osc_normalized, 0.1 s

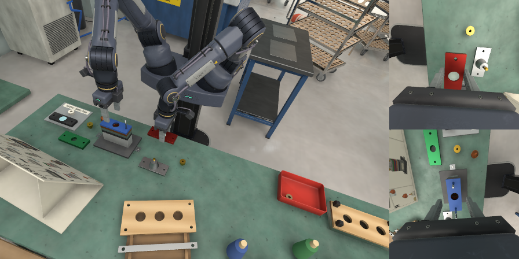R 525 -141 972, 0 0 -100, -100 0 0, 60. L 478 58 900, 0 0 -100, 100 -1 0, 46. Base. Camera 1032 253 1576, -68 -10 -73, -31 94 16

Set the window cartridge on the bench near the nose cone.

[-0.001, 0.000, -0.095, 0.000, 0.000, 0.000, -0.08, -0.006, 0.015, -0.120, 0.000, 0.000, 0.000, 0.35, 0.000, 0.000, 0.000]
